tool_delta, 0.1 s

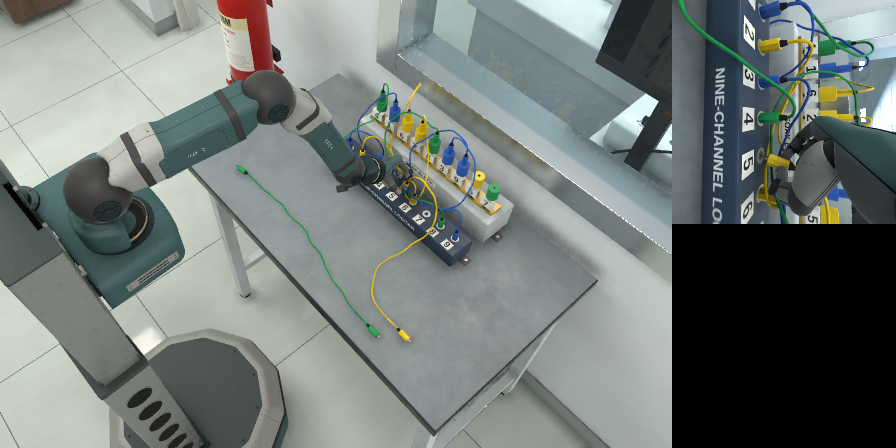R 176 1251 975, 63 76 -19, 36 -6 93, 2, tips 17 34 106, 18 57 108, 7 45 63. Base. Camera 2125, -1 82 57, 100 1 0

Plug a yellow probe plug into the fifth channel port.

R503498498501502500498t501507497i501493496m500500500 B500500500
